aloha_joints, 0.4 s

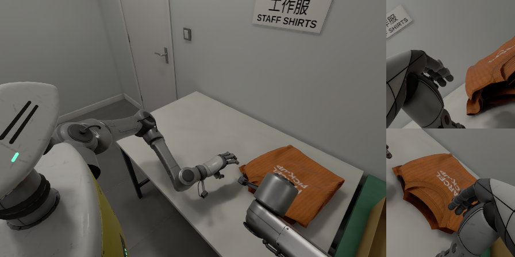R joints 80 58 -90 131 40 -67 89, 581 -97 193, 0 0 -100, 97 26 0, 79, tips 11 5 134, 24 100 136, 6 99 135, -11 100 131. L joints 47 49 -93 113 -37 -83 114, 614 144 90, 69 1 -72, -72 0 -69, 78, tips 11 -5 134, 25 -100 136, 6 -99 135, -12 -99 131. Torso joints 742. Base. Camera 193 -257 792, 39 67 -63, 86 -51 -2
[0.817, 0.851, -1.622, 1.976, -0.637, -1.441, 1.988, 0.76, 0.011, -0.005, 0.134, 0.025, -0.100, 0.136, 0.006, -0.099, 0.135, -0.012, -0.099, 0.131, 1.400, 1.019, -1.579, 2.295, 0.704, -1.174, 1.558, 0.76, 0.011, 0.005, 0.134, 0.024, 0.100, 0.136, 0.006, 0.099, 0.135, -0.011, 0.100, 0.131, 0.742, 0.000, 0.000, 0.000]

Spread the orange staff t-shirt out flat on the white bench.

[0.814, 0.822, -1.618, 1.917, -0.687, -1.437, 2.013, 0.46, 0.013, -0.020, 0.134, 0.025, -0.082, 0.135, 0.006, -0.081, 0.135, -0.012, -0.082, 0.131, 1.400, 1.019, -1.579, 2.295, 0.703, -1.173, 1.559, 0.56, 0.012, 0.013, 0.134, 0.024, 0.087, 0.136, 0.006, 0.088, 0.135, -0.011, 0.088, 0.131, 0.742, 0.000, 0.000, 0.000]
